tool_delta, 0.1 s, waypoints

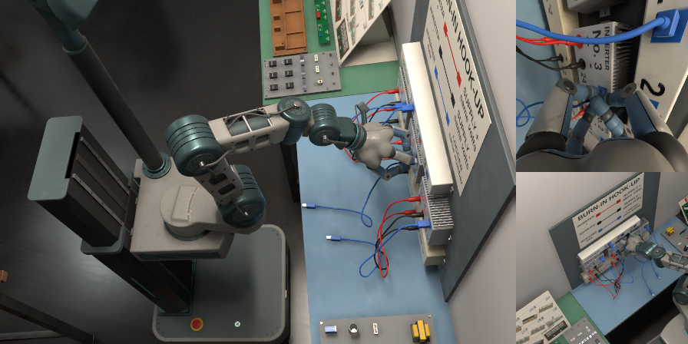R 186 1122 626, 75 66 -1, 46 -53 -71, 0, tips 0 -19 154, 3 0 147, 0 -13 134, -19 0 154. Base. Camera 1377, -14 87 48, 99 16 0

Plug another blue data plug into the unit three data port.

R504504506499502499500t501522487i483500484m500504505r533493475 B500500500
